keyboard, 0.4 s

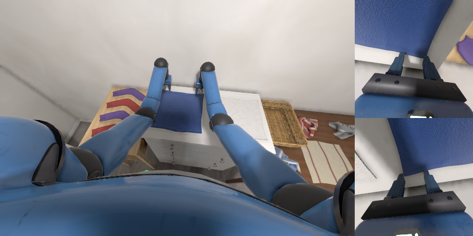R 169 640 596, 2 98 18, -99 0 13, 50. L -85 641 633, 2 99 17, -99 0 14, 49. Base. Head 9 59. Camera 1063, 0 86 51, 100 0 0

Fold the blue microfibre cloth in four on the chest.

R> a1 f13 w2 L> d1 f13 w1
